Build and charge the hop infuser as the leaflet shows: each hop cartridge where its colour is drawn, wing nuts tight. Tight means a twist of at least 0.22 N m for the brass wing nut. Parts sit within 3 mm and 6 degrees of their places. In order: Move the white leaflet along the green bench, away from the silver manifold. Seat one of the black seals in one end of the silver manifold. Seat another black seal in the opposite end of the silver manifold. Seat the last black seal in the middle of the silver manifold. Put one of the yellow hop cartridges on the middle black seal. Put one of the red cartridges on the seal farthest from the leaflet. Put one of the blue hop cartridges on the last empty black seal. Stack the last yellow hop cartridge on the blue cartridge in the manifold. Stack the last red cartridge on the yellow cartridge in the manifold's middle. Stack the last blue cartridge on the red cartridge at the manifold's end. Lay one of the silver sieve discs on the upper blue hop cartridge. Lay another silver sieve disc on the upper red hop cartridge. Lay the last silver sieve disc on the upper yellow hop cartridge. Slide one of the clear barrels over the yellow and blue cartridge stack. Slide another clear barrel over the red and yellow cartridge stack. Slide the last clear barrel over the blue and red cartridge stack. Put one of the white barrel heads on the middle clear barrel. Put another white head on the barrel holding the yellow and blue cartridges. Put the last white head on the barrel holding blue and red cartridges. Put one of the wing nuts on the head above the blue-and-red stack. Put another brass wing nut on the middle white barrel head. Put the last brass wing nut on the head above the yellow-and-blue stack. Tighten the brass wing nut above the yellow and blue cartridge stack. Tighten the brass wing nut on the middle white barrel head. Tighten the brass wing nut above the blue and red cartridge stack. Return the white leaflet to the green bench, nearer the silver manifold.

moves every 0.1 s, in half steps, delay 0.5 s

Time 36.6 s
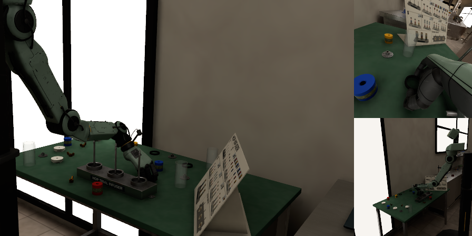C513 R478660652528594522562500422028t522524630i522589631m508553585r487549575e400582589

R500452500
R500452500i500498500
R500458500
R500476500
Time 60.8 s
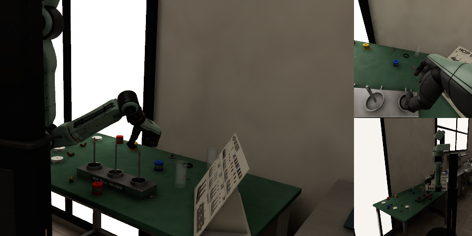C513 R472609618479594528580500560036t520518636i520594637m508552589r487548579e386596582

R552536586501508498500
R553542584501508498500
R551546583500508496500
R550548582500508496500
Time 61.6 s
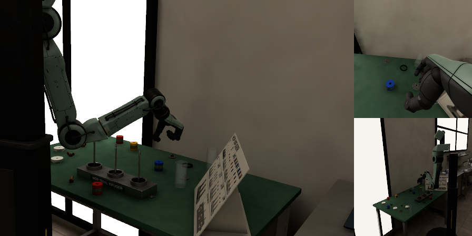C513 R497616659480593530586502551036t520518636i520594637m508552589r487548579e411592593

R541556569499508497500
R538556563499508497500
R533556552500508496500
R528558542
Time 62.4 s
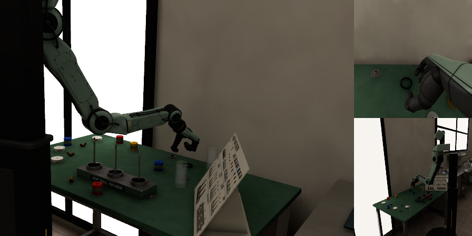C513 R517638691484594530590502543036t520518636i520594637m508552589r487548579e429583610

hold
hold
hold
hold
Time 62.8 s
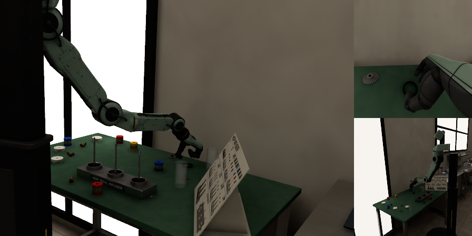C513 R522649699485594531592501540036t520518636i520594637m508552589r487548579e436576617

hold
R502512501
R502524501
R500530500498500499500
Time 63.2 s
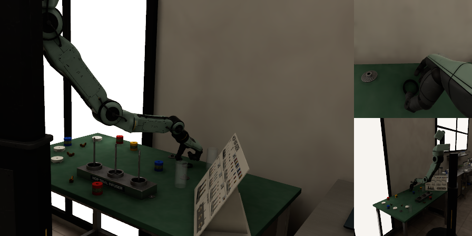C513 R522651698486594531592500540036t520518636i520594637m508552589r487548579e436576617

R500528500
R499522502
R500512500501500498500
hold
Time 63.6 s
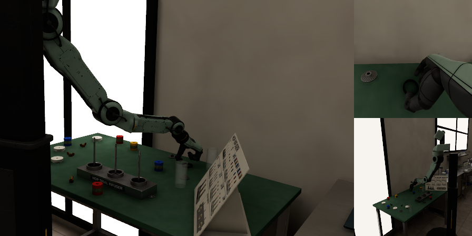C513 R522652698486594532592500540036t520518636i520594637m508552589r487548579e436576617

Rt500501500
hold
Rt499500500
Rt500502497i501498497
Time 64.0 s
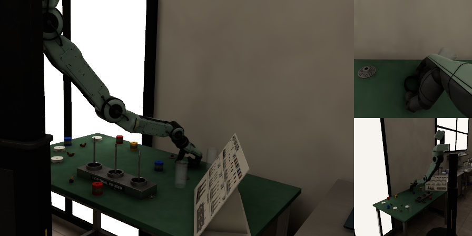C513 R522658699486594531592500540036t520518636i520594637m508552589r487548579e438574619

R499508502t500505494i501495494
R499510502i501495494
R500508500t500503498i501496497
R500504500t499500502i500499501m500500499r500500499
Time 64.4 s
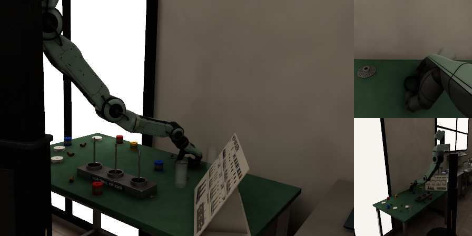C513 R522658698487594531592500540035t521519635i520594637m508552589r487548579e439574619

R500504500t499499503m500500497r500500498
R498506499t499501499i500499499r500500497
Rm500500497r500501497
Rm500500498
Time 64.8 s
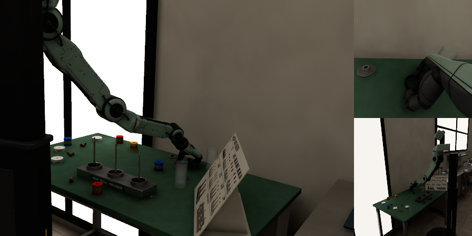C513 R522659699487594531592500540029t522523630i522590631m508552589r487548579e439573619

Rm500500498
Rr500500499
Rt500501499
Rt500502500i500498500
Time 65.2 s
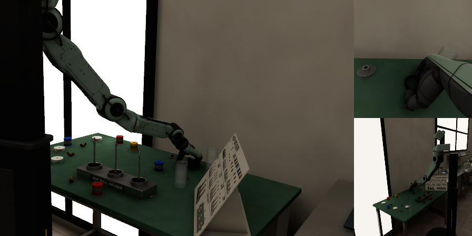C513 R522659699487594531592500540029t522523630i522589631m508552587r487549577e439573619

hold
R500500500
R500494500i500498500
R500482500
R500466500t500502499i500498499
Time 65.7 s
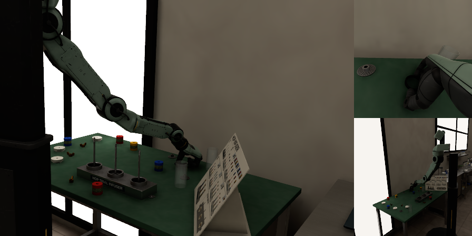C513 R522660699487594531592500540027t522524629i522589630m508552584r487549575e439573619

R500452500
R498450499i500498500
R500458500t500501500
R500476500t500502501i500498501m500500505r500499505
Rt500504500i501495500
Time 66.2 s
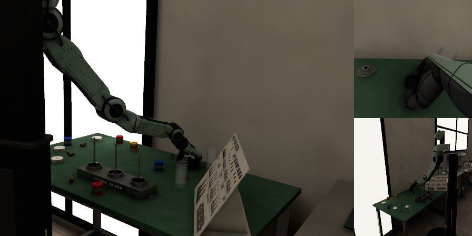C513 R522657699487594531592500540026t522525629i522587630m508552584r487549575e437575618

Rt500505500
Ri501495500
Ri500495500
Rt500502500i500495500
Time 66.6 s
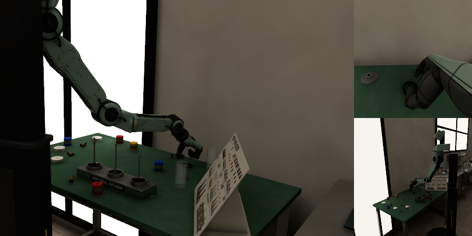C513 R522647698487594531592499540023t522527628i522585630m508552584r487549575e434577616

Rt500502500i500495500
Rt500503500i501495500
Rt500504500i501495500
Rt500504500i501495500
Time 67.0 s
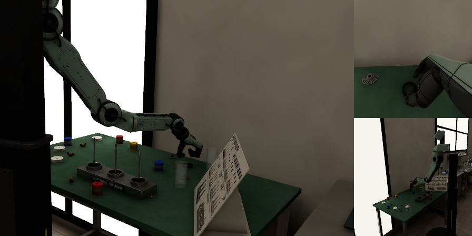C513 R522647698487594531592500540016t522531629i523580630m508552589r487548580e435577616

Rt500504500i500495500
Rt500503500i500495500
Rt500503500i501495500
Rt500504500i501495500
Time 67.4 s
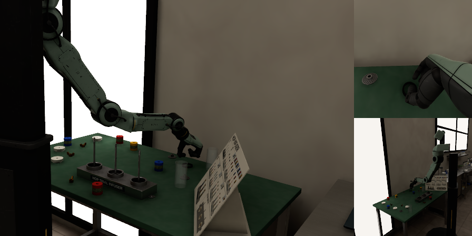C513 R522647698487594531592500540010t522534629i524574631m508552589r487548580e435577616

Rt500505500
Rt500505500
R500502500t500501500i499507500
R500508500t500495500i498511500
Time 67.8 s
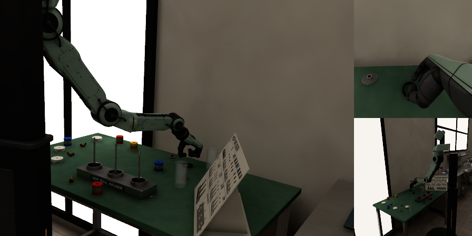C513 R522647698487594531592499540002t522539629i524568631m508552589r487548580e435577616

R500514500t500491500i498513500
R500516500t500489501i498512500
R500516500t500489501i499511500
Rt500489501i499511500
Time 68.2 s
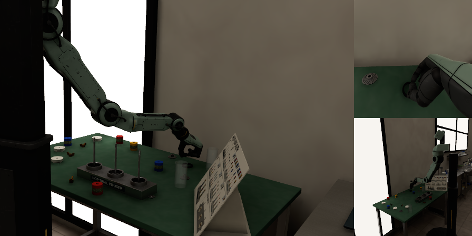C513 R522647698487594531592499540000t522544629i525563631m508552589r487548580e435577616

Rt499488502i498510501
Rt497489506i498510506
R498500499t497494505
Rt498497503
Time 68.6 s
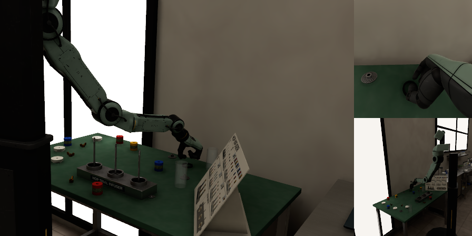C513 R522650698487594531592500540009t522536629i523577631m508552589r487548580e435577617

hold
hold
R500512500502500501500
R500524500t501500500
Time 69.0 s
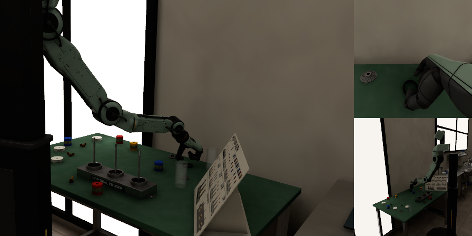C513 R522651698487594531592499540030t521522632i521590633m508552589r487548580e436576617

R500530500
R500528500
R500520500
R500512500
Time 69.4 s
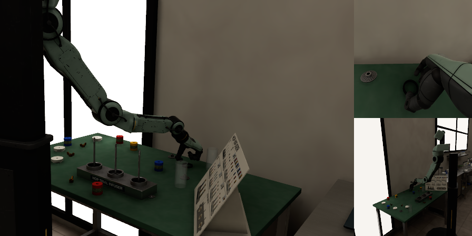C513 R522651698487594531592499540035t519519635i521594637m508552589r487548580e435576617

hold
R498504499
hold
Rt499499501
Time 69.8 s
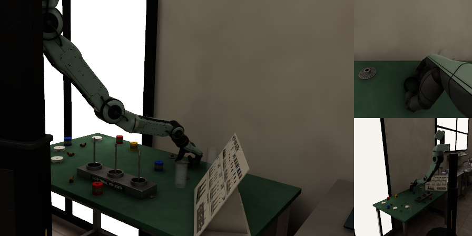C513 R522657698486594532592500540035t521519635i521594637m508552589r487548580e438574618

Rt500501497i501498497
R500508500t501505494i501495494
R500510500i501495494
R500506500t501504497i501496497
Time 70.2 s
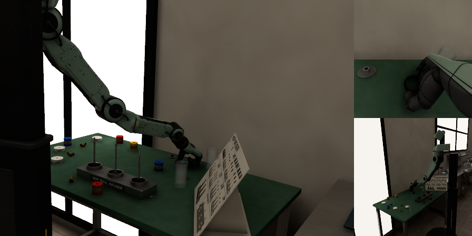C513 R522658698486594532592500540035t521519635i521594637m508552589r487548580e438574618

R500504500t499499502i500499501m500500499r500500499
R500504500m500500497r500500497
Rt499500501i500499500
Ri500499499m500500497r500501497
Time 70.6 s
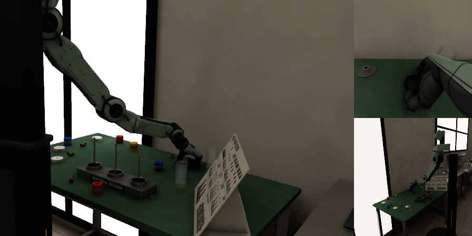C513 R522659698486594532592500540031t522522631i522591632m508552589r487548580e439573619

Rm500500498
Rr500501498
Rm500500499r500500499
hold
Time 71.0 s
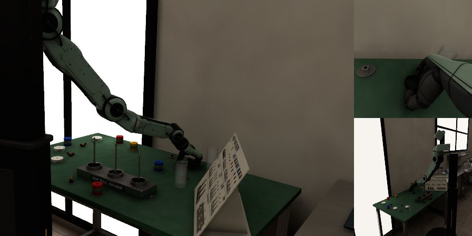C513 R522659698487594532592500540029t522523631i522590632m508552587r487548578e439573619

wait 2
R498504499
R498496499
R498486499
R500466500
R500452500
R498450499
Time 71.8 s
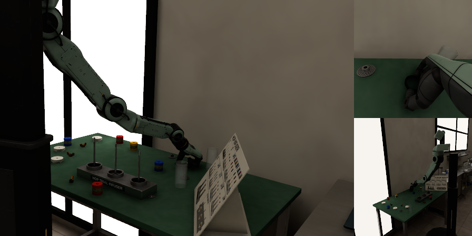C513 R522659698486594532592500540029t522523630i522589631m508552585r487549575e439573619

R499458502
R499476502
hold
hold
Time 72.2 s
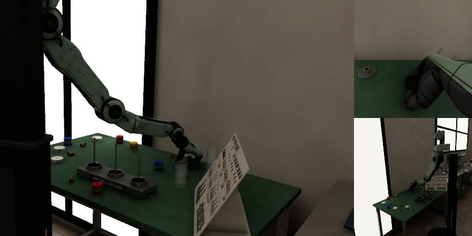C513 R522656698487594532592500540029t522523631i522589631m508552585r487549575e437575618

hold
R497486498500496500500
R490472494502490501500
R474460481502484501500
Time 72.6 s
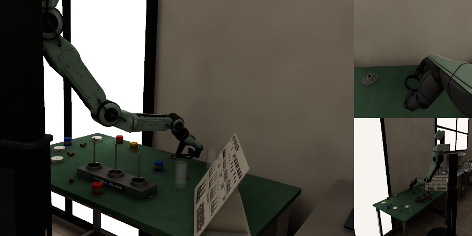C513 R522647698487594532592499540029t522523631i522589631m508552585r487549575e434577616

R457452470501478503500
R439450458501474503500
R427450451503470502500
R424458449502470504500
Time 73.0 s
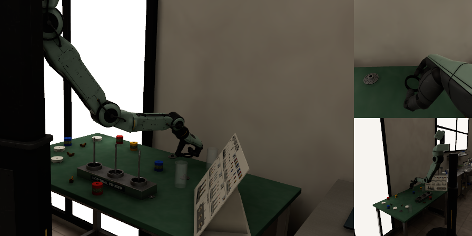C513 R521645698486594532591500542029t522523631i522589631m508552585r487549575e434578615

R429466452502472504500
R444478464500478504500
R465486477500484504500
R481494488
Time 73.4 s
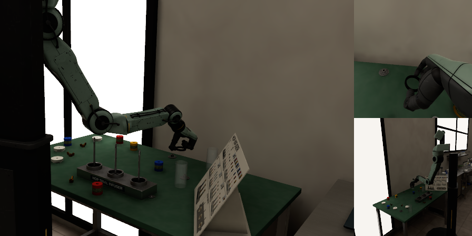C513 R508633689480593530581499559029t522523631i522589631m508552585r487549575e425585606

hold
hold
hold
B493500500
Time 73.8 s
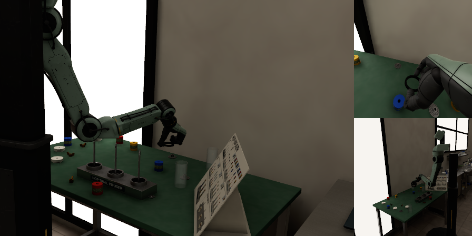C513 R495627681474593526570499571029t522523631i522589631m508552585r487549575e418589600

B482500500
B473500500
B474500500
B485500500
